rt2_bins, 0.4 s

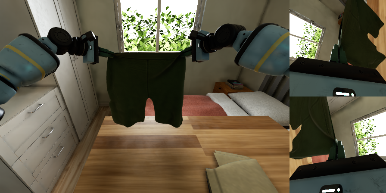R 765 -184 509, 79 45 -42, 46 2 89, 3. L 762 160 506, 66 -67 -34, -47 -1 -88, 3. Base. Head 0 30. Camera 149 0 629, 87 0 -50, 0 -100 0

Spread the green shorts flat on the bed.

0 128 128 128 128 128 128 255 128 128 128 128 128 128 254 128 128 128 128 128
